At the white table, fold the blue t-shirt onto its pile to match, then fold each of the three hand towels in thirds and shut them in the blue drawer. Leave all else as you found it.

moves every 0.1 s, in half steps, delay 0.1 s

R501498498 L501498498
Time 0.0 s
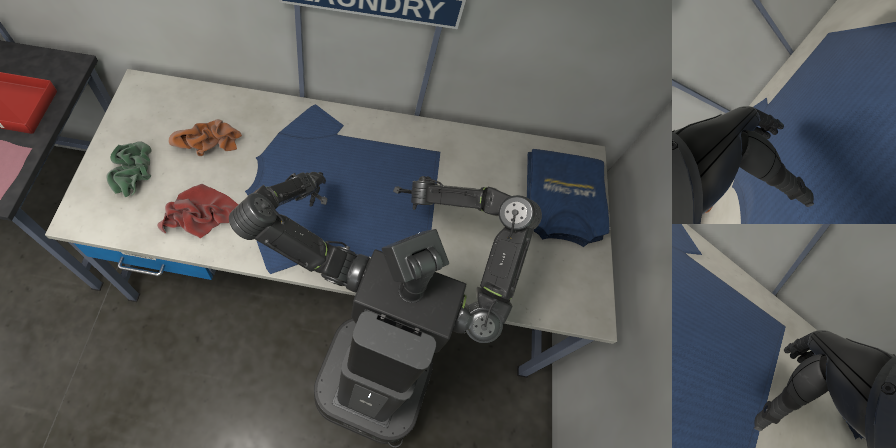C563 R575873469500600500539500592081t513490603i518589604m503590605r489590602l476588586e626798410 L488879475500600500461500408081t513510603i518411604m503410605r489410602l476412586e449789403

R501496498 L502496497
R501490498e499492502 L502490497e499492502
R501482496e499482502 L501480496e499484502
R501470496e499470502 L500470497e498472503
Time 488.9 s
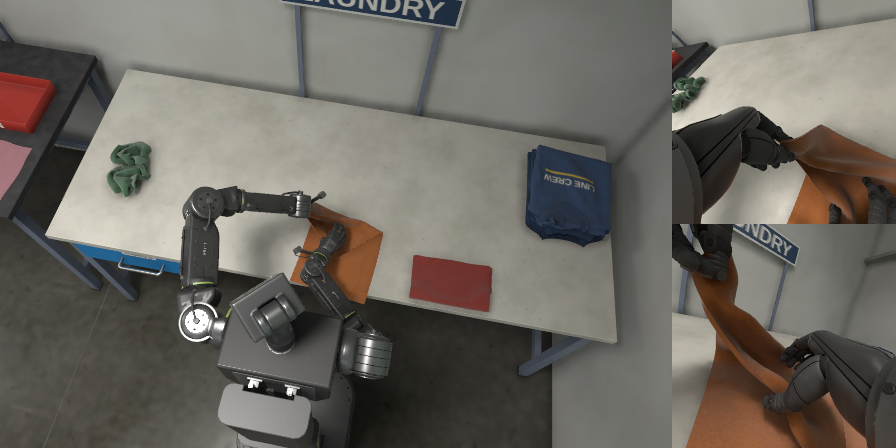C563 R501905449503572569568448551050t513508605i518570605m503571605r489571602l476572592e527884345 L479880457533594500559479422000t512464605i523458606m503462604r490462602l477460592e414802416

R518494483500494487500e530500493
R512494487500496490500
hold
hold
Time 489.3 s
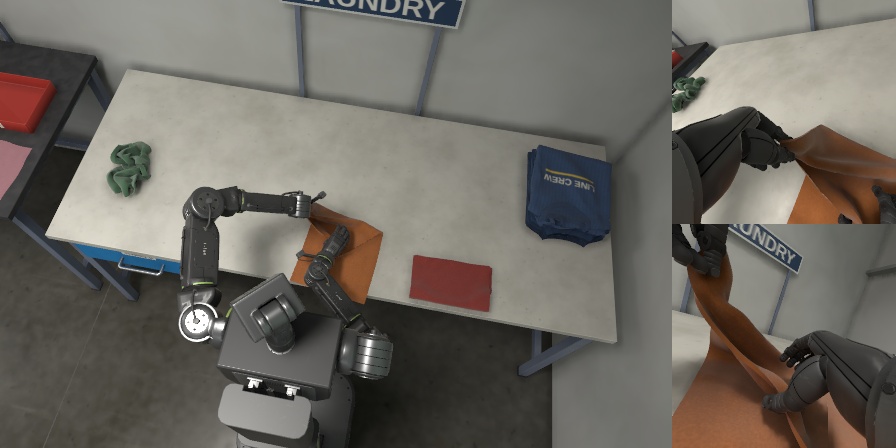C563 R503904447506572569563444554050t513508605i518570605m503571605r489571602l476572592e531884343 L479880457533594500559479422000t512464605i523458606m503462604r490462602l477460592e414802416

hold
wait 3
R504500498
hold
hold
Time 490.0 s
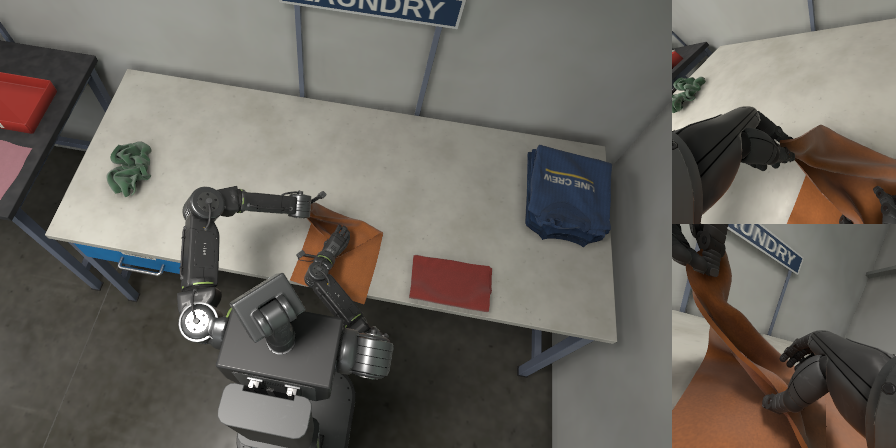C563 R504904447506572569562443554050t513508605i518570605m503571605r489571602l476572592e532884343 L479880457533594500559479422000t512464605i523458606m503462604r490462602l477460592e414802416

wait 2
R504498495501498496500
R507498490500496493500
R512498487499496492500
R514498485499496492500
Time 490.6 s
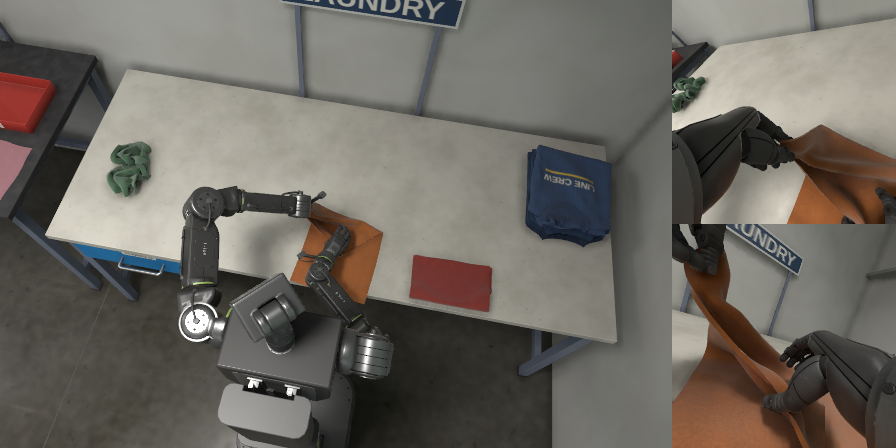C563 R505904446507572569561442554050t513508605i518570605m503571605r489571602l476572592e534884342 L479880457533594500559479422000t512464605i523458606m503462604r490462602l477460592e414802416

R511498486499496492500
R511498486498496489500
R511498486498496489500
R511498486500496490500
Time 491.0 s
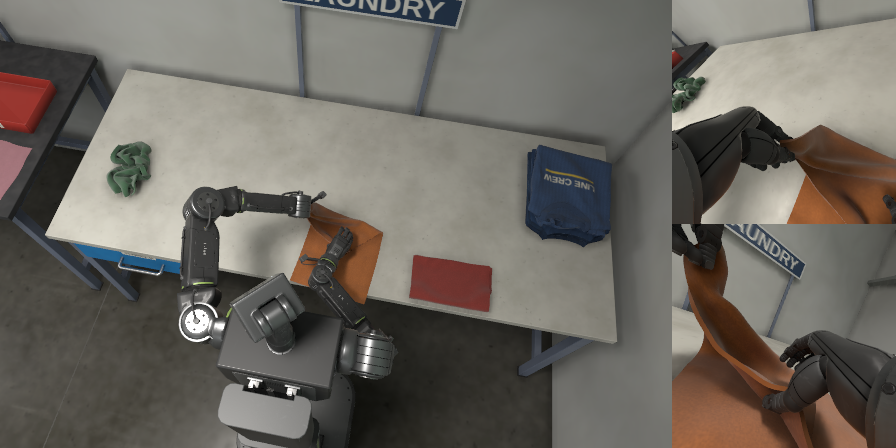C563 R506904444509572569557440556050t513508605i518570605m503571605r489571602l476572592e536884341 L479880457533594500559479422000t512464605i523458606m503462604r490462602l477460592e414802416

R511498486499496492500
R511498486499496492500
R511498486499498492500
R511498486499498492500
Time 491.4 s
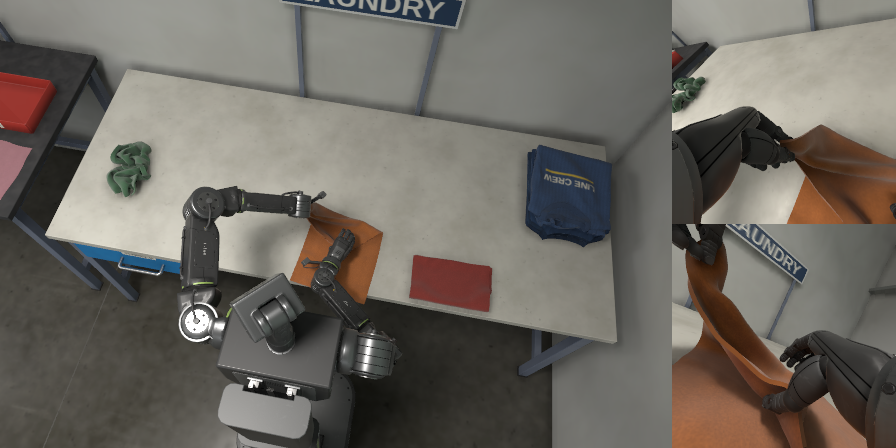C563 R508904442511572569552437558050t513508605i518570605m503571605r489571602l476572592e538884339 L479880457533594500559479422000t512464605i523458606m503462604r490462602l477460592e414802416

hold
R505498494
hold
hold
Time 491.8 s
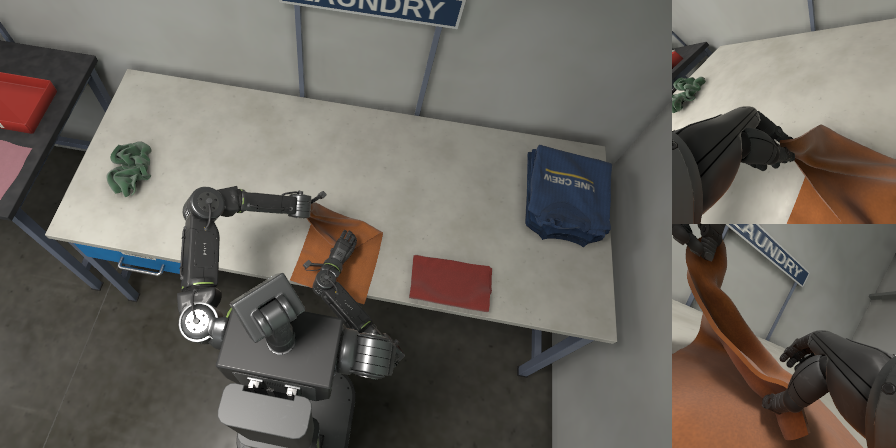C563 R510904441513572568550436558050t513508605i518570605m503571605r489571602l476572592e540884338 L479880457533594500559479422000t512464605i523458606m503462604r490462602l477460592e414802416

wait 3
R500500497t500502500i500498500m500497500r500498500l501498500
R498502496t500505500m500499500r500494500l501494500
R496502495t500502500i500498500m500498500r500498500l500499500
R495502494t499505500i500495500m500495500r500495500l500497500
R495502494i500495500l500497500
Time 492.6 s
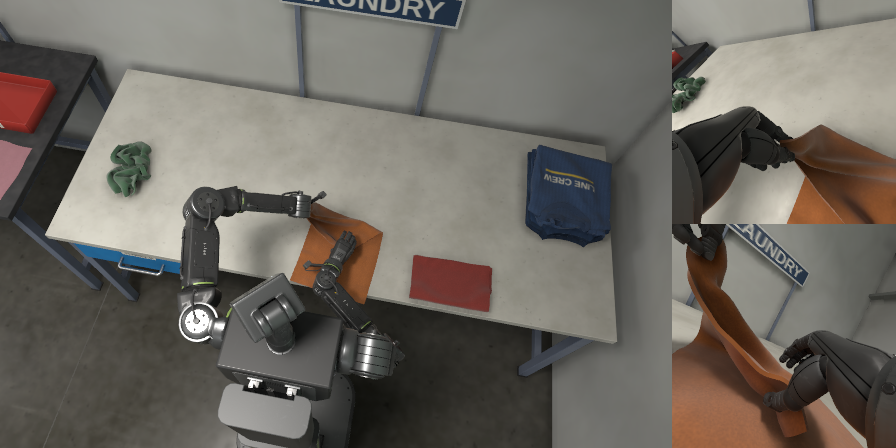C563 R510904441513572568550436558045t513511605i518569605m503569605r489567602l477568592e540884337 L479880457533594500559479422000t512464605i523458606m503462604r490462602l477460592e414802416

R496502492t500504500i500495500m500495500r500495500
R498502493t500504500i500496500m500495500r500496500l500497500
R498502493t500504500i500498500m500499500r500495500l500495500
R496502495t501511498i500494499m500497499r500495500l500494500
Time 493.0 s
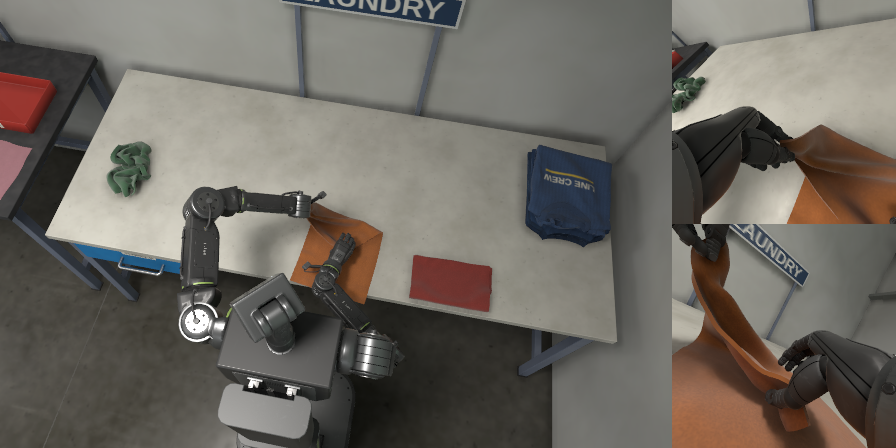C563 R509905440513572568550436558035t513515605i518563605m503563605r489562602l477565592e540885337 L479880457533594500559479422000t512464605i523458606m503462604r490462602l477460592e414802416

R495502494t500504500i500495500m500495500r500496500l500498500
R495502494t500503500i500496500r500497500l500497500
R495502494t499502500i500497500m500496500r500496500l500496500
R495502494t499504500i500496500m500495500
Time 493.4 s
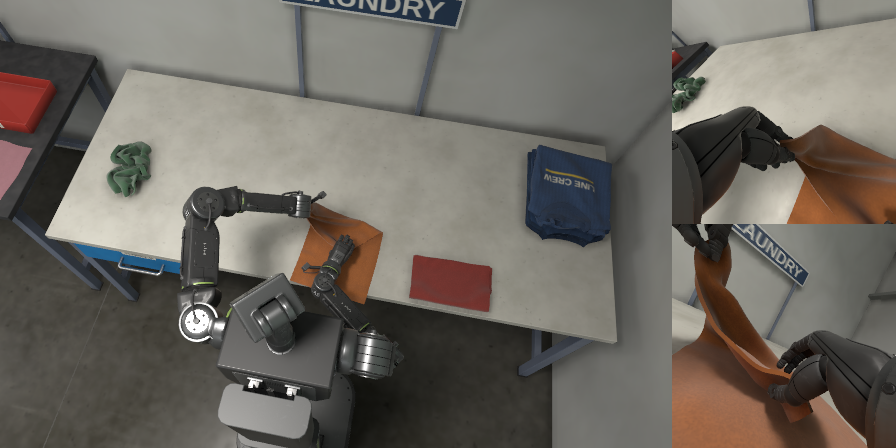C563 R508905439513572568550436558023t513522604i518557605m503558605r489557602l477560592e539885336 L479880457533594500559479422000t512464605i523458606m503462604r490462602l477460592e414802416

Ri500498500m500499500r500496500l500495499
R498502493t500500501m500499500l500497500
R498502493t500504500i500496500m500495500r500495500l500495500
R496504492t500505500m500495500r500495500l500495500
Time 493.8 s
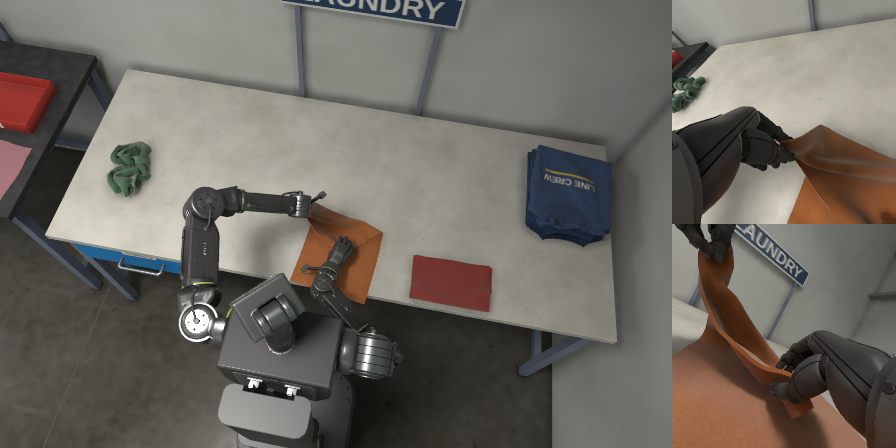C563 R508906438513572568550436558017t512525605i518554605m503555605r489552602l477554592e539885336 L479880457533594500559479422000t512464605i523458606m503462604r490462602l477460592e414802416

R494506491t500506500i500495500m500495500r500494500l500494500
Rt500505500i500495500m500495500r500494500l500494500
Rt500505500i500495500m500495500r500494500l500494500
Rt500505500i500495500m500495500r500494500l500494500
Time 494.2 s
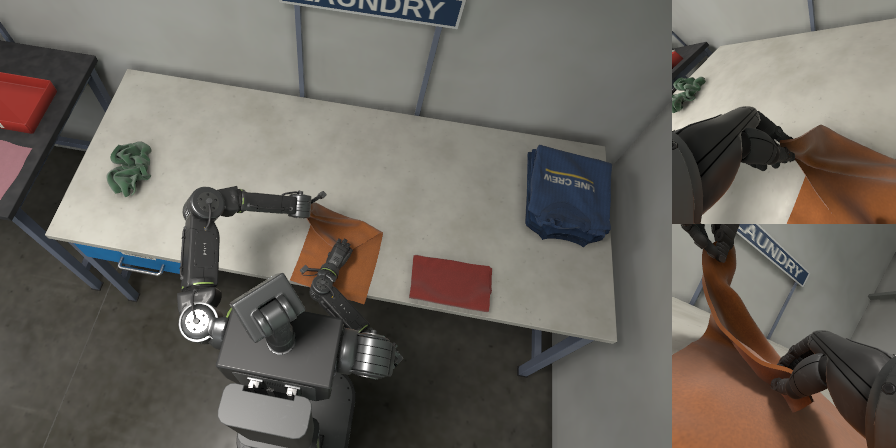C563 R507907437513572568550436558005t513531605i518549605m503548605r489546603l477548592e539885335 L479880457533594500559479422000t512464605i523458606m503462604r490462602l477460592e414802416

R501498498t500506500i500494500m500495500r500494500l500494500
R506490499t500508499i500493499m500494499
R512482501498498499500t500506499i500491498m500493499
R517476500495492496500t500511497i499493498m500496498
